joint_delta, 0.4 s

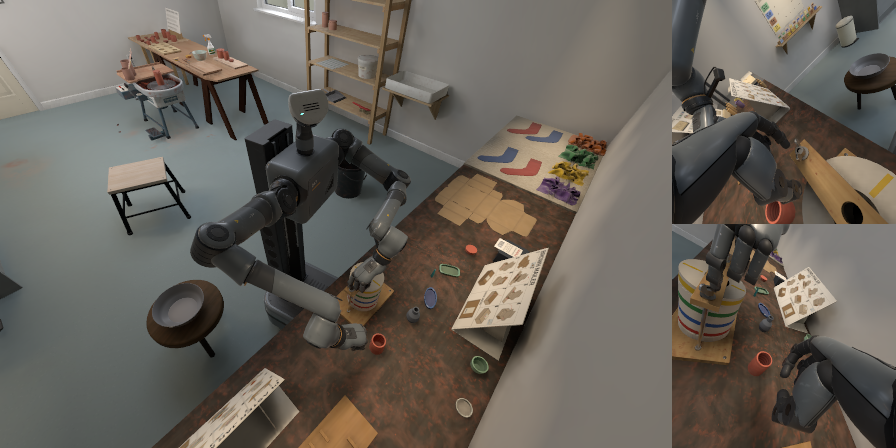R joints 37 110 -57 114 133 -34 -50, 472 -407 943, 0 2 -100, 71 70 1, 7, tips 17 30 108, 25 63 109, 6 44 75, -13 40 66. L joints 71 15 -64 94 90 -67 -31, 413 -216 974, 0 -1 -100, 42 91 -1, 31, tips 17 -14 124, 26 -79 125, 6 -44 75, -13 -40 67. Torso joints 673. Base. Camera 567 -756 1859, -31 62 -72, 88 48 4

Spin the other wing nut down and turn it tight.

R500501500501500501500501t500500500i500500500m500500500r500500500 L484502486513483513505501i500500500m500500500r500500500 B500500500
